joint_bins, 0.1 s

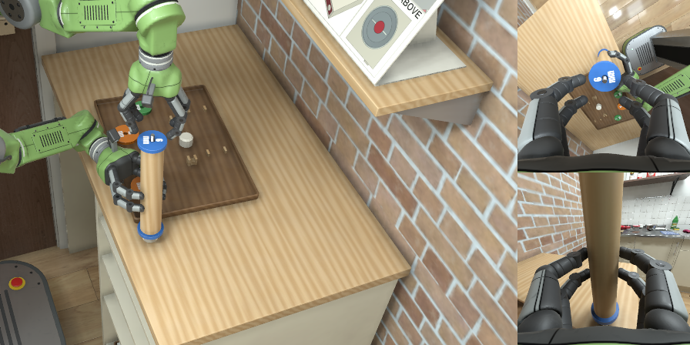R joints -29 -33 55 47 47 126 -24, 405 -300 137, 31 -95 3, -95 -31 0, 38, tips 18 -27 146, 18 27 146, -18 27 146, -18 -27 146. L joints -56 52 37 26 115 154 141, 412 -296 328, 0 0 -100, -86 51 0, 52, tips 19 34 146, 18 -34 146, -18 -33 146, -18 33 146. Torso joints 826. Base. Camera 55 -1283 1272, 37 60 -71, 90 -41 12

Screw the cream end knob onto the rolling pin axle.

128 128 127 129 128 128 127 46 128 128 128 128 128 128 128 128 128 128 128 128 135 122 139 124 127 129 115 107 128 128 128 128 128 128 128 128 128 128 128 128 128 128 128 128
